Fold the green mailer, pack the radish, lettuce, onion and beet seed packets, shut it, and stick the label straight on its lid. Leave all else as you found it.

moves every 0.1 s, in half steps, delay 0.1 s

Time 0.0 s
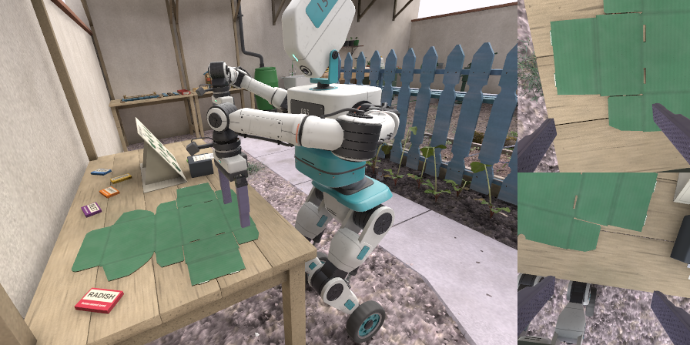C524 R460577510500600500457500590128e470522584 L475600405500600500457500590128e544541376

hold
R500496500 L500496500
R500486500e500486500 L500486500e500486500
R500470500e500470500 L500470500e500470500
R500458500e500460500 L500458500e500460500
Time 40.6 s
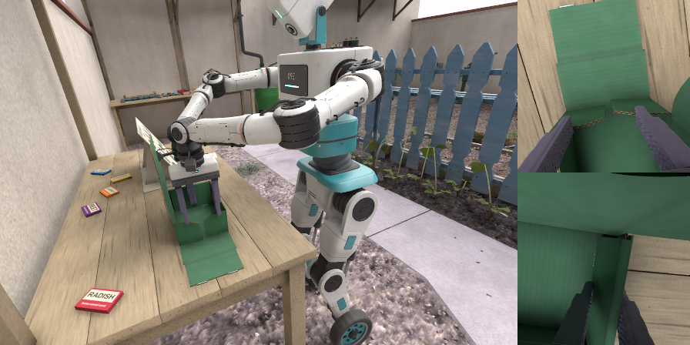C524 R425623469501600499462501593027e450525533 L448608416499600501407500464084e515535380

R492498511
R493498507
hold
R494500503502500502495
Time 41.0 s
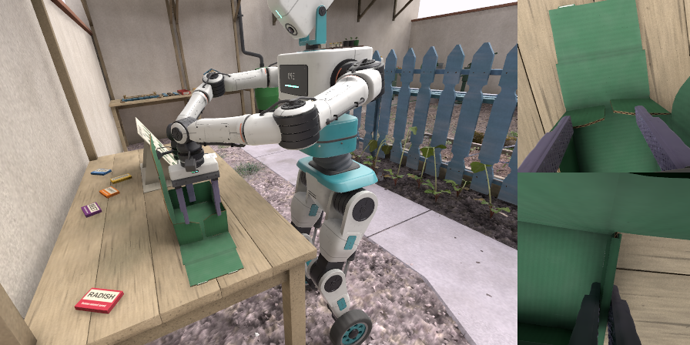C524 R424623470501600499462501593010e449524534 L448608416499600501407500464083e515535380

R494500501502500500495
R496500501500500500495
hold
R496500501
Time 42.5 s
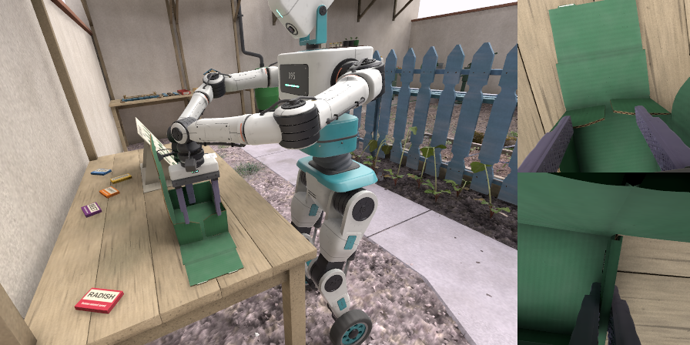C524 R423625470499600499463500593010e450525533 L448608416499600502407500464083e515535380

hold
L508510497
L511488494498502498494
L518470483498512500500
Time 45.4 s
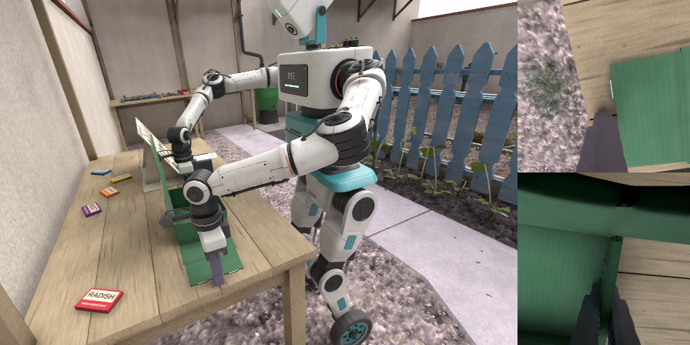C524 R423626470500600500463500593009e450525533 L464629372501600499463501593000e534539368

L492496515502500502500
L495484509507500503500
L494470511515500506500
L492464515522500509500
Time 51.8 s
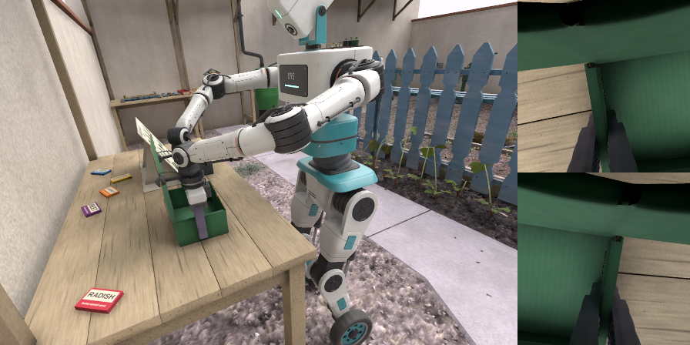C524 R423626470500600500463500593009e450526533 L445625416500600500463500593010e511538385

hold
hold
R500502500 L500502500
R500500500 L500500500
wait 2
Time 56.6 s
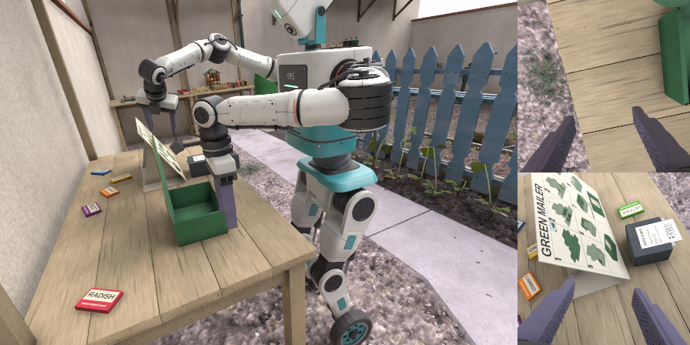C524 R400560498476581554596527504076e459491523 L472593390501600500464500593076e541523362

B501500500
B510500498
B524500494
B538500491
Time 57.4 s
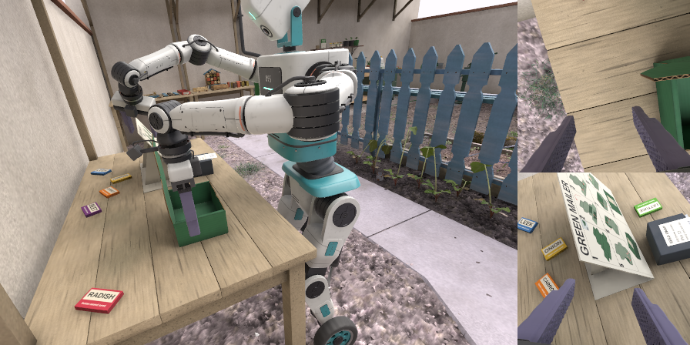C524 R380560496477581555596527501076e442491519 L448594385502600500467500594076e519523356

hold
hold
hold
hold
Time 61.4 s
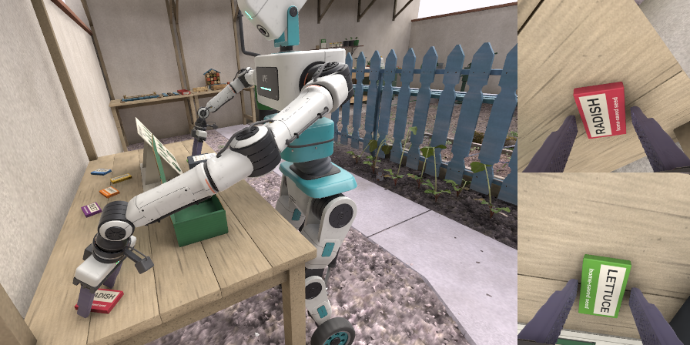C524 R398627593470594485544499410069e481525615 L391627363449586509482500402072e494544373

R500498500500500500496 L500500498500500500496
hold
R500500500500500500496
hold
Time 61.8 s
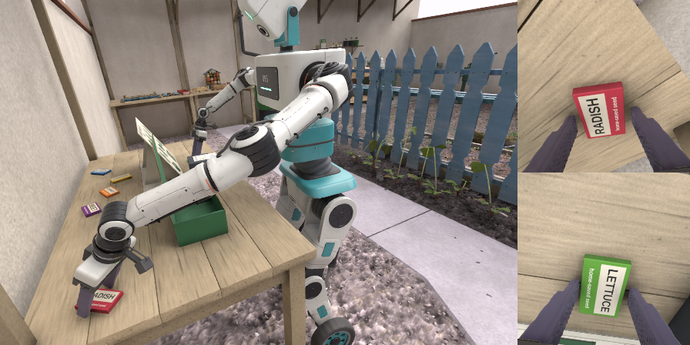C524 R398627593470594485544499410061e481525615 L391627362449586509482500402072e494544373

R500500500500500500496 L502500500500500500496
hold
R500500500500500500496 L500500500500500500496
hold
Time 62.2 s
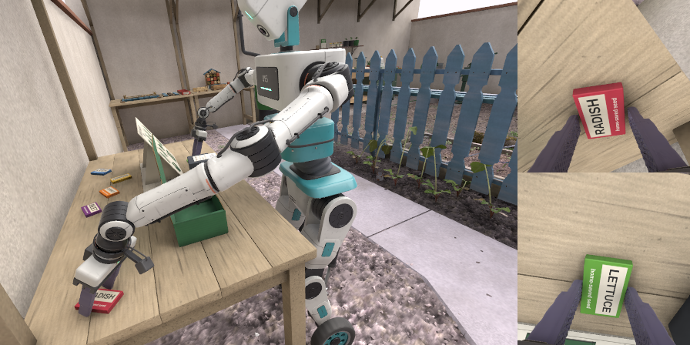C524 R398627593470594485544499410056e481525615 L391627362449586509482500402060e494544373

R500500500502500500496 L500500502500500500496
L500500500
L500500498500500500496
hold
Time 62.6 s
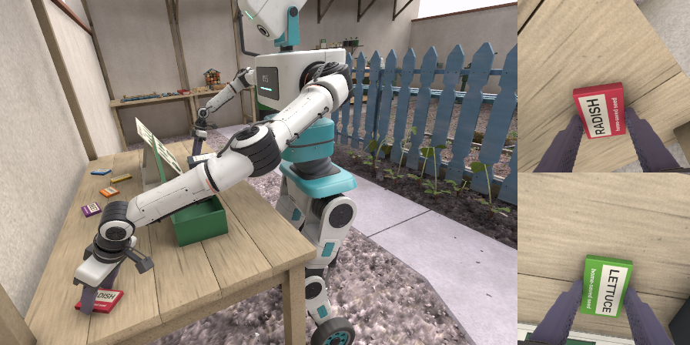C524 R398627593470594485544500410055e481525615 L391627362449586509482500402056e494544373

L500500502500500500496
hold
hold
hold
R501466492 L506464501500502500500
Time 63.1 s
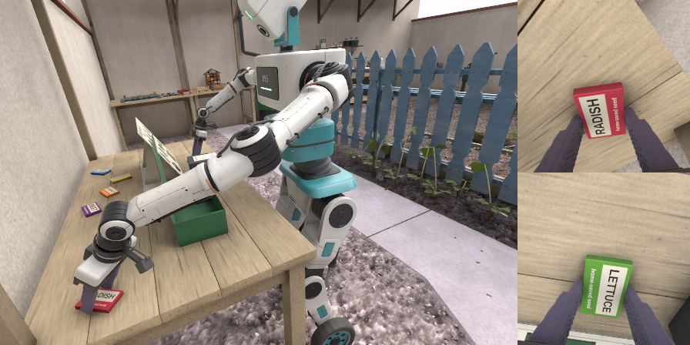C524 R398627593470594485544500410055e481525615 L391627363449586509482500402055e494544373

R503432483 L515428506500504500500e527448455
R509416466500502500500e536500510 L534410511500506500500e546438444
R511418452498502500500 L548414519502508500500e560446446
R513420443 L552414520502508500500
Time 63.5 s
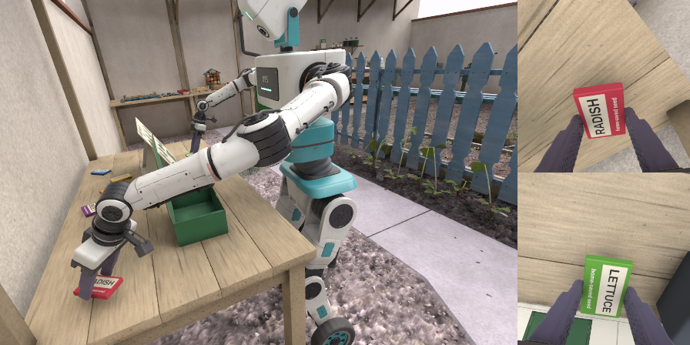C524 R399613587469594486543500410055e489525617 L396611364449586510479499402055e504532362

R512424437 L554414522502508498500
R515436431500502500500 L554412522502510498500
R518446420 L552412522500510500500
R518460412 L552414522502510500500
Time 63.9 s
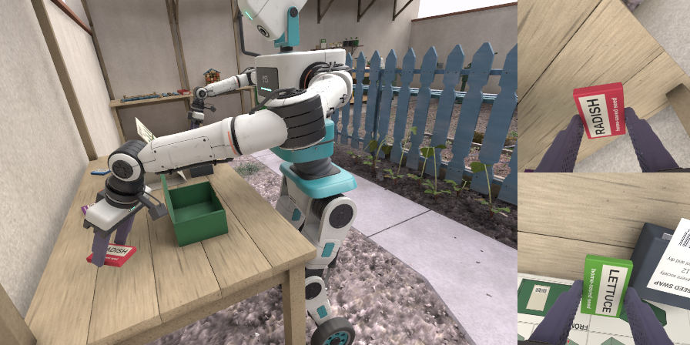C524 R402598575469594486542500409055e490525617 L406595368450586513474500403055e514525356

R519476406500502498500 L552414520502510500500
R521492403 L552412520502508498500
R521502403498502500500 L552412522500508498500
R521506403498502500500 L553414526500508500500
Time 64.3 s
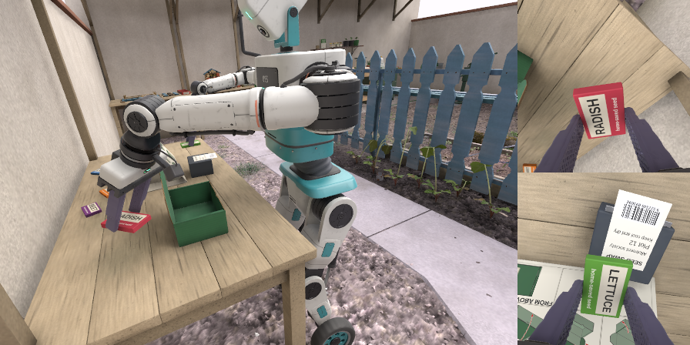C524 R406592555469594487541501409055e482523615 L418576373451586516468500405055e526519352

R521506402 L554416532503508504500e547478492
R521506402 L554428544502504510500e556484493
R523506403500502500500e422484454 L554444558502498514500e562496494
R523506403e420482444 L550466573503490520500e560504497
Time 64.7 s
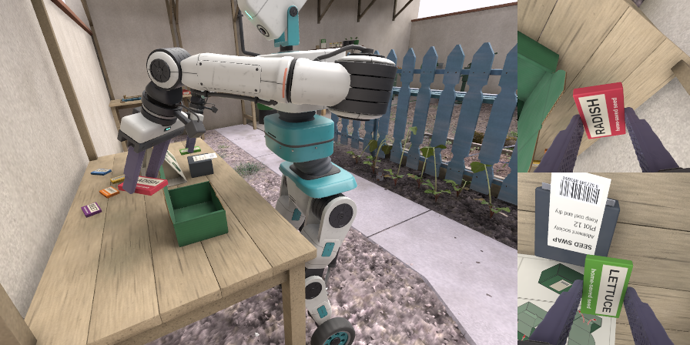C524 R411594533469594487540500408055e467521608 L430558380448584518464498407055e537514350

R521504403498502500500e420484432 L541484583504486526500
R521506403 L536504589505484530500
R521506403498502500500 L535514592506484527500
R521506403 L533520592511492508500
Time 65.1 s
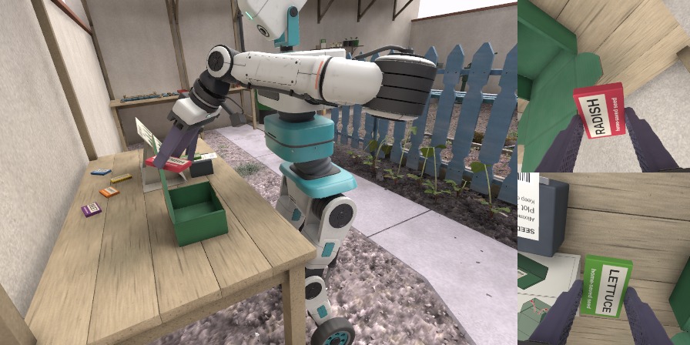C524 R416595509468594487539500408055e445518588 L441555400430570513476494403055e550517350

R520506410500502500500e443494408 L526530587516496485500
R511504444 L514548577508482472500e384476508
L506560566495464470500e332460529
R500500502498500498500 L496574553487454484500
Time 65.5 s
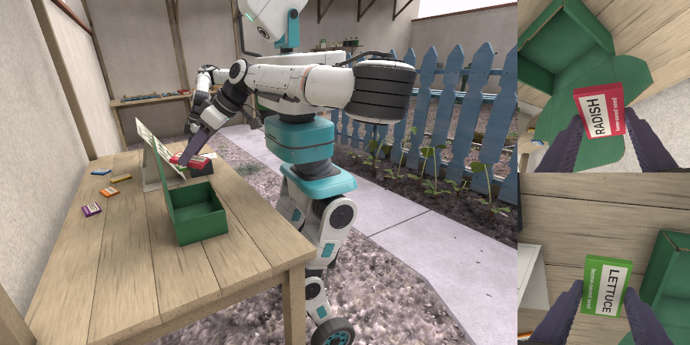C524 R420596494468594488537501407055e437516575 L445562416435575512484502401055e537515350

R501502504 L484588539486450502500
L476594528498460511500
L473596522509472509500
L473598520513476494500e453558534
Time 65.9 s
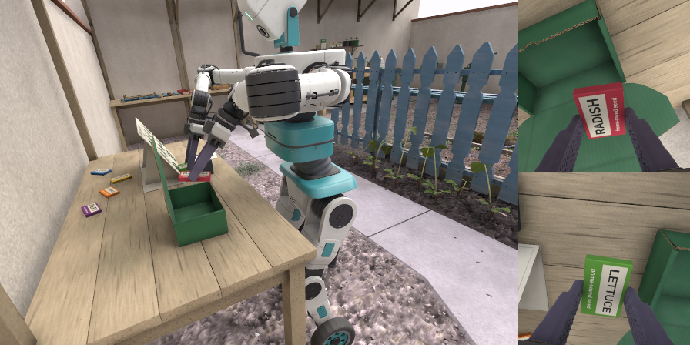C524 R420596494469594487537500407055e437516576 L442580426438577485518495402055e502518363

L475600520511474478500e448544545
L480598515509480478500e462546540
L489596508506488487500e482550525
L496594503503496493500e494550515
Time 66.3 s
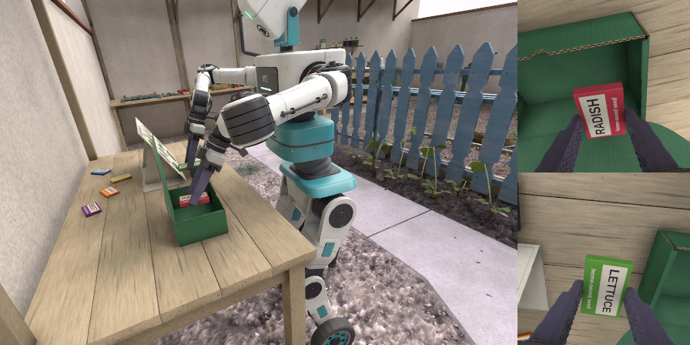C524 R420596494469594487537500407055e437516575 L437602430450584481535500406055e491530372

L500590500e500546512
L500576500
L500558500500500500514
L502532500
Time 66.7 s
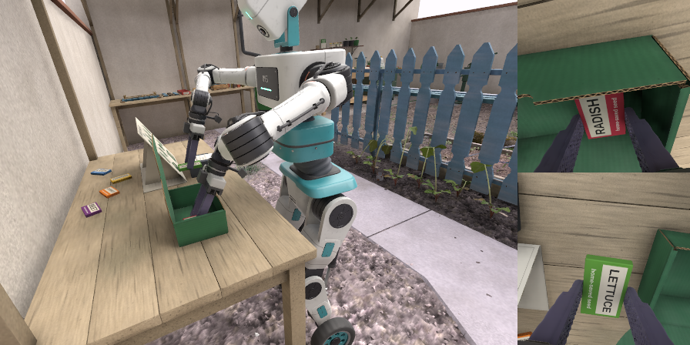C524 R420596494469594487537500407055e437516576 L436623430452586481537500407055e490542376

L502510500
hold
hold
hold
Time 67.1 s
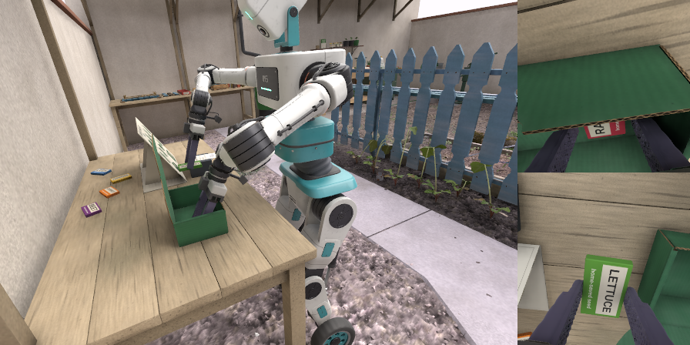C524 R420596494469594487537500407055e437516576 L437626430453586481537500407069e491542376

L500454500
L500408500e497446484
L500392500500504500500
L500400500500510498503
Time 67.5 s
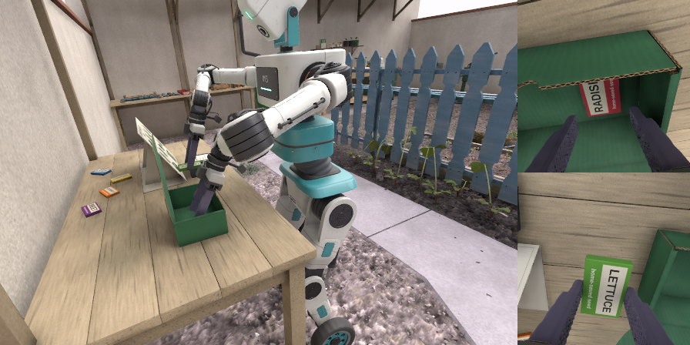C524 R420596494469594487537500407055e437516576 L437610430452586481536500407069e491533373

L506430497497530496500
L513462492493552493504
L522480486487564492500e553460453
R501498494e498500500 L528484483485570494500e560460456
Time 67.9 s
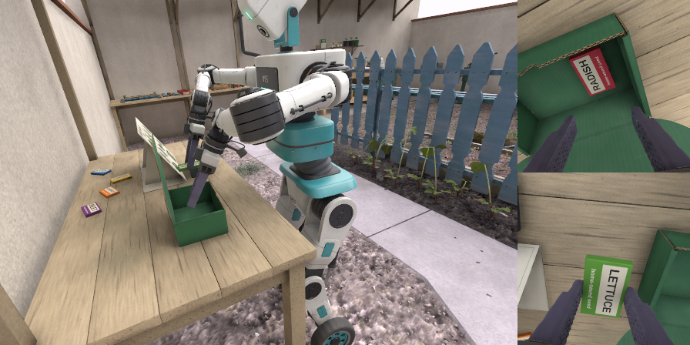C524 R420596494469594487537500407055e437516576 L439599429451587492509495400073e496526367

R508494458e482502460 L530486483483574495500e562464460
R513488419e467498418 L532486483481574493500e561468464
R517486402e466494398 L533488481481574493500e558468473
R519488402e475492395 L535488480483574493500
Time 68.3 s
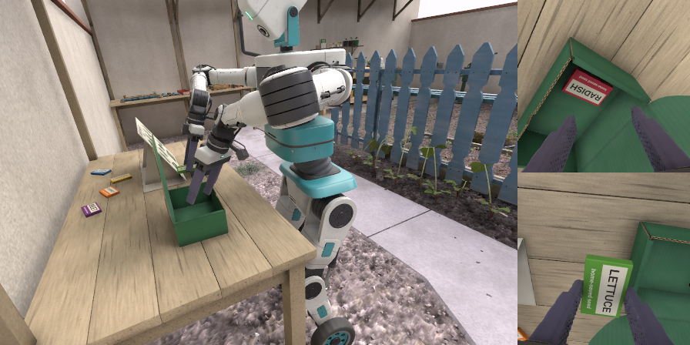C524 R422594479469594488537500407055e431516560 L446596424456589508448482416073e513516357

R519494402 L536486482483574495500
R517504404 L535486480481574495500
R517530414 L535486478479576495500
R513556431 L535488478481576493500
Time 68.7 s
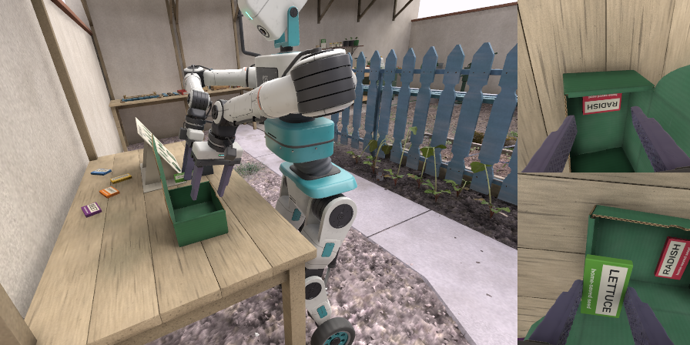C524 R426596458469594488537501407055e429518538 L454592420467593517412476460073e524512353

R507576456 L537488478481574493500
R503588479 L537486478481574495503e520484497
R501592494 L537486476481576495500
R502588500 L537486476481576495500
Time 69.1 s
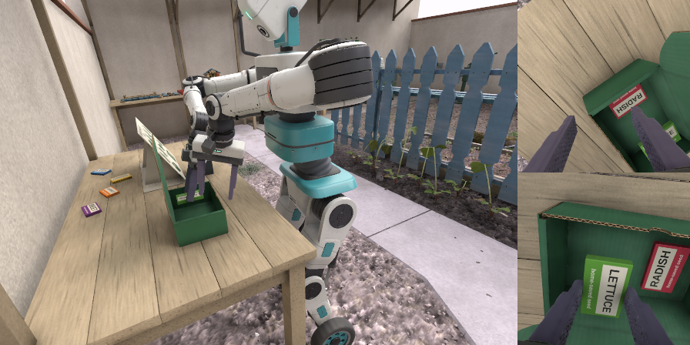C524 R427612452469594488537500407055e430526530 L462590416479596519403477510073e528510352

R500570502e505536493 L536488474481574495500
R500550500e505522491 L534488472479574495500
R500526500 L534486472479574493500
L536486474481574493500
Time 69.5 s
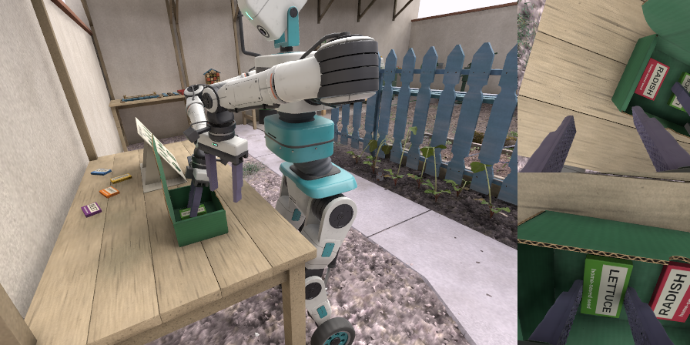C524 R428626452469594488537500407055e431534528 L469587410492599512424486564076e530509352

L534486472481574495500
R500500500500500500514 L530486473483568495500e502486502
L520492483489542496500
R500500500 L507498495496514499500
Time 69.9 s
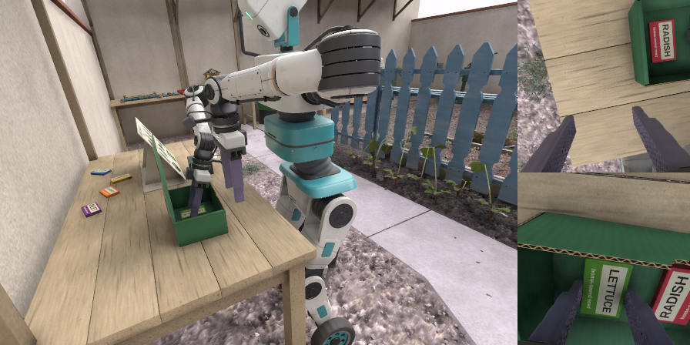C524 R428626452469594487537500407055e431535528 L476584404500600501466499594076e531507352

hold
L498500500
hold
L500500500500500500500
L500500500
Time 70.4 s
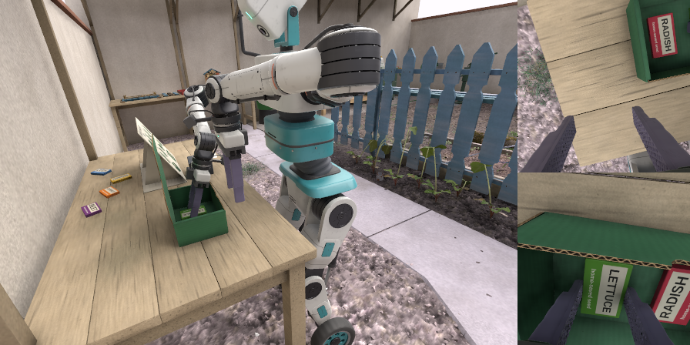C524 R428626452469594487537500407056e431535528 L477584404500600500468500595076e531506352

hold
hold
R500462500
R500422500
R500408502
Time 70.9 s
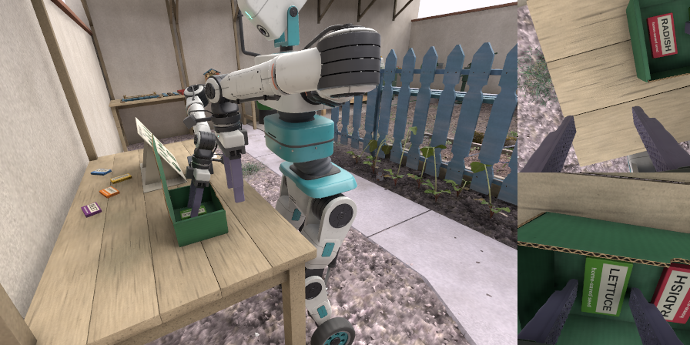C524 R428623452469594487537500407069e431533529 L477584404500600500468500595076e531506352

R503414506500500500503
R513422520502498498500
R526434538503496493504
R537448555505494491500e498460549
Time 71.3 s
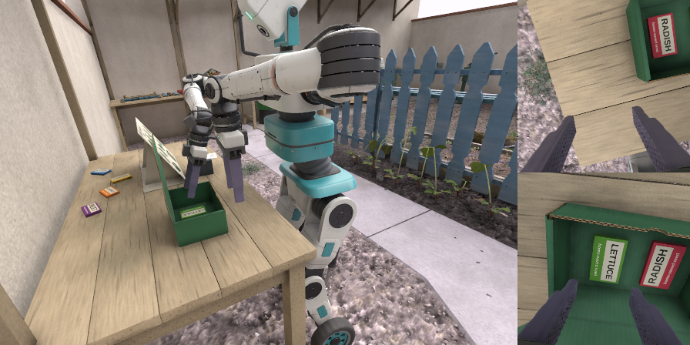C524 R429604454469594487538500408069e429523533 L477584404500600500468500595076e531506352

R545460566505492491507
R547466569505492491500
R543468566505492491500
R527482540
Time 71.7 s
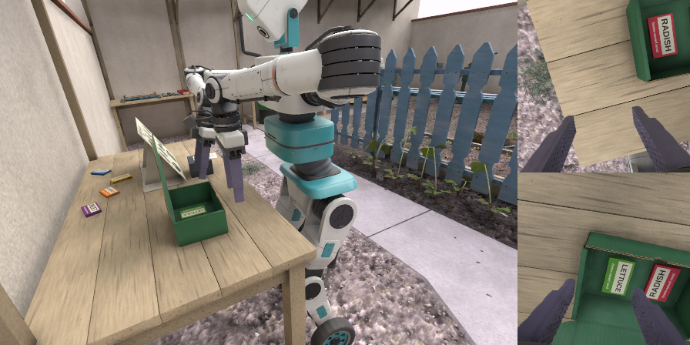C524 R438594468475596488543500410076e429516545 L477584404500600500468500595076e531507352

R510494513
R502502500502500498500
hold
hold
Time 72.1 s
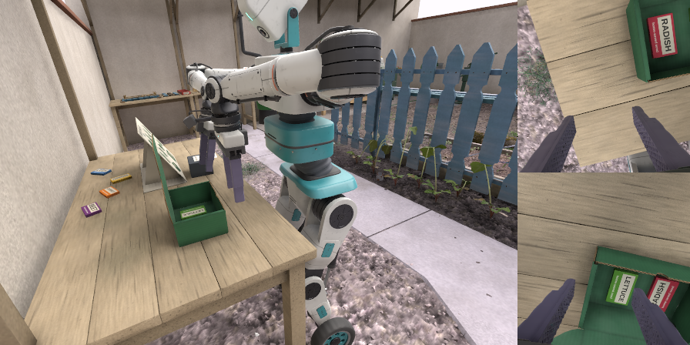C524 R442591473478597489545500411076e430515550 L477584404500600500468500595076e531507352

hold
hold
B499500501
B499500506
B499500513
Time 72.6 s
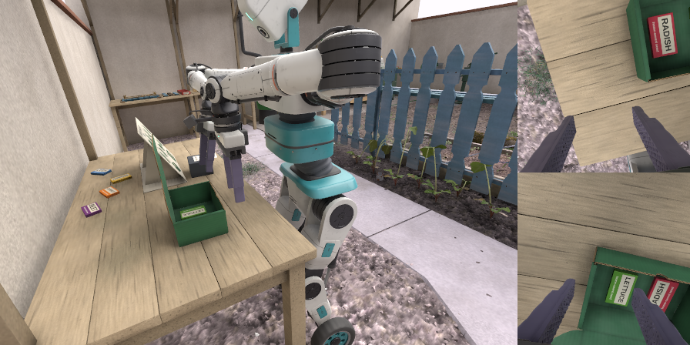C524 R442591472479597489546500411076e429515549 L478584404500600500467500595076e532507352

R500500500 B498500519
B498500525
L502500500 B497500532
B496500538
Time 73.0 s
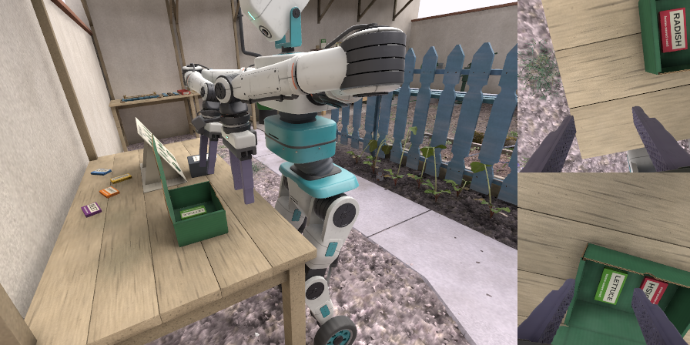C524 R444591465480597487552499415076e426515541 L485584400500600500460500592076e543507353

B496500544
B496500549
R500500498 B495499554
B494499559
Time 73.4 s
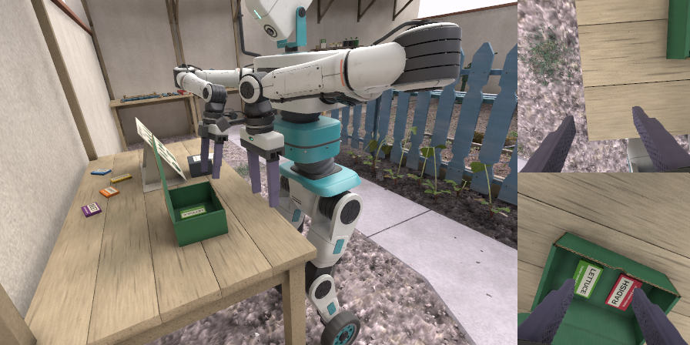C524 R450591452482597484564500424076e421515525 L501584393500600500447500585076e565507356

B494500564
L502500500 B494500568
B493500571
R500500500500498500500 B493499574
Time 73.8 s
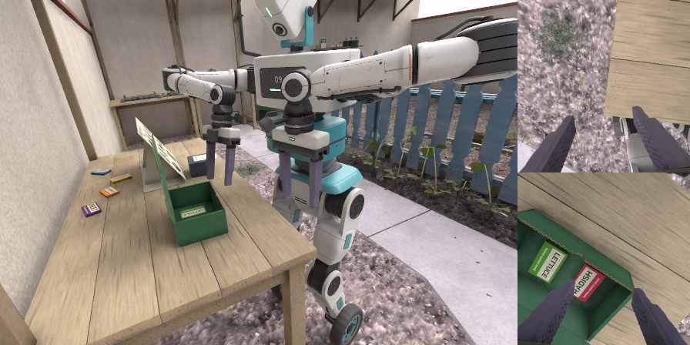C524 R463591436486597481579500439076e419515501 L524584389500600500431500572076e595507366

B493499577
B493499579
B493500581
B492500582
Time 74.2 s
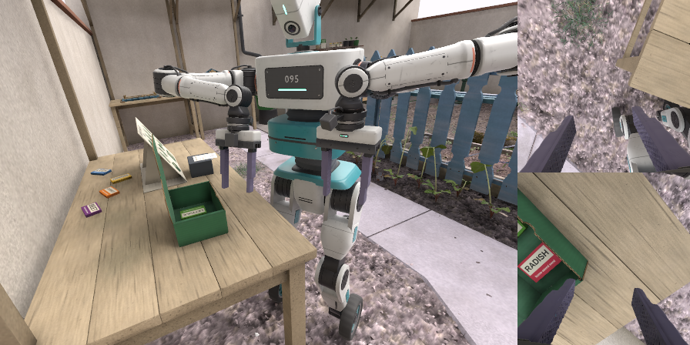C524 R478591423490597478590500457076e421515480 L548584390500600500417500556076e618507379

B492500583
B492499583
B492499582
R500500500 B493499581
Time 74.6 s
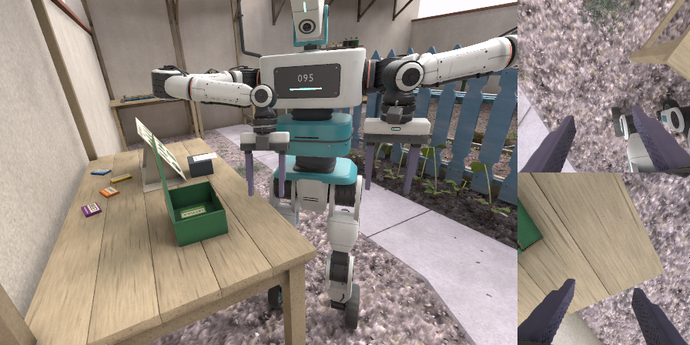C524 R503591410497597476599500485076e433515446 L579584398500600500405500530076e653507412

B493499580
B493500578
B493500576
B493500573
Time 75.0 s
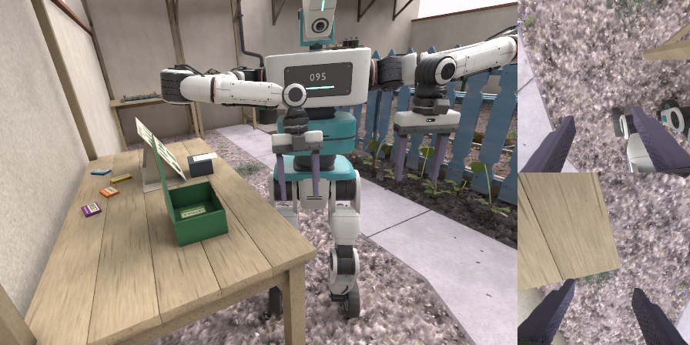C524 R526591405502597476600500509076e449515423 L603584412500600500400500506076e671507444

B493499569
B494499565
B494500561
B495500557
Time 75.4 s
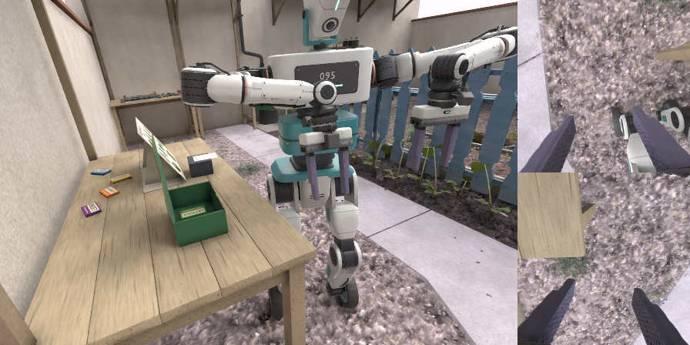C524 R543591405507597477596500527076e463515411 L617584426500600500401500488076e678507466

B495500552
R498500500 B496500546
B496500540
B497500534
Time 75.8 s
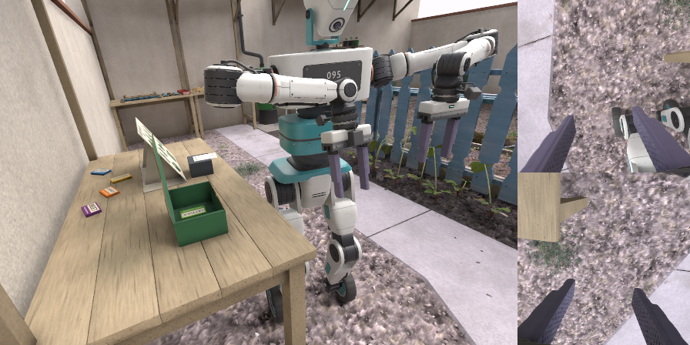C524 R557591408510597478591500542076e478515400 L628584440500600500404500472076e682507490

B498500528
L500500498 B498500522
B498500516
R498500500500502500500 L498500498 B499500509
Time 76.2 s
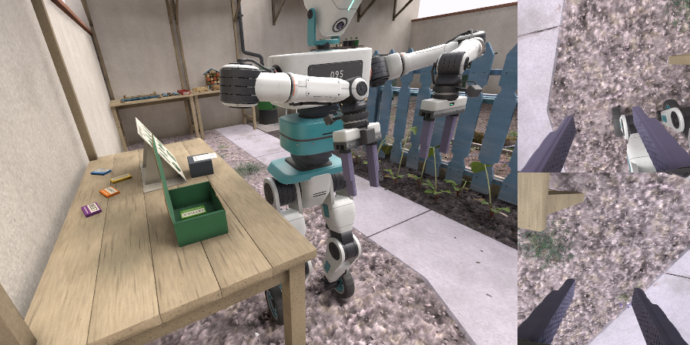C524 R565591410512597479587500549076e488515396 L633584448500600500406500465076e682507503

B499500504
B493500503
B484500506
B473499511
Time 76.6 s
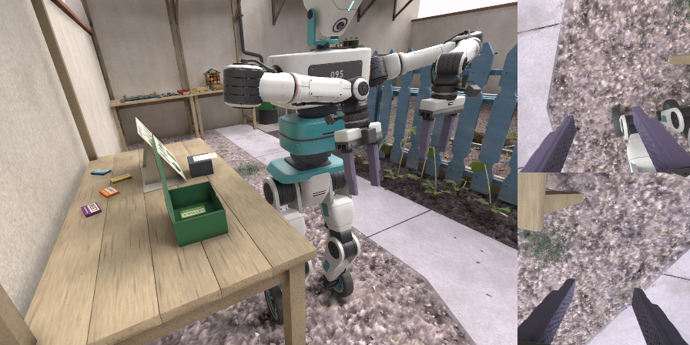C524 R566592412512597480587500550076e489515396 L633584451500600500407500463076e681507507

B464499515
B456499519
B449499522
B442499524
